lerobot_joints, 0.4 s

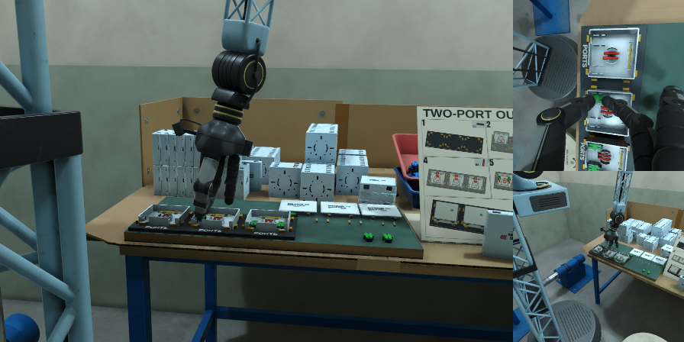R joints 1 73 8 112 16 8 -34, 493 102 68, -22 16 -96, 92 35 -15, 10, tips 0 -18 176, 30 113 166, 0 16 179, -30 117 163. Torso joints 799. Base. Camera -257 -421 339, 86 46 -21, 47 -88 1
{"j1.pos": 1.2, "j2.pos": 73.0, "j3.pos": 7.9, "j4.pos": 111.8, "j5.pos": 16.3, "j6.pos": 8.4, "j7.pos": -34.2, "grip.pos": 7, "thumb_x.pos": 0.0, "thumb_y.pos": -17.5, "thumb_z.pos": 176.3, "index_x.pos": 30.3, "index_y.pos": 113.5, "index_z.pos": 166.4, "middle_x.pos": 0.0, "middle_y.pos": 16.0, "middle_z.pos": 179.0, "ring_x.pos": -30.3, "ring_y.pos": 117.4, "ring_z.pos": 163.4, "t1.pos": 798.7, "forward.pos": 0.0, "left.pos": 0.0, "turn_left.pos": 0.0}

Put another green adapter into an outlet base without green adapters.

{"j1.pos": -8.1, "j2.pos": 72.3, "j3.pos": 2.9, "j4.pos": 112.9, "j5.pos": 18.5, "j6.pos": 5.2, "j7.pos": -29.9, "grip.pos": 0, "thumb_x.pos": 0.0, "thumb_y.pos": -13.3, "thumb_z.pos": 174.5, "index_x.pos": 30.3, "index_y.pos": 117.8, "index_z.pos": 162.1, "middle_x.pos": 0.0, "middle_y.pos": 9.1, "middle_z.pos": 176.1, "ring_x.pos": -30.3, "ring_y.pos": 117.6, "ring_z.pos": 163.5, "t1.pos": 798.7, "forward.pos": 0.0, "left.pos": 0.0, "turn_left.pos": 0.0}
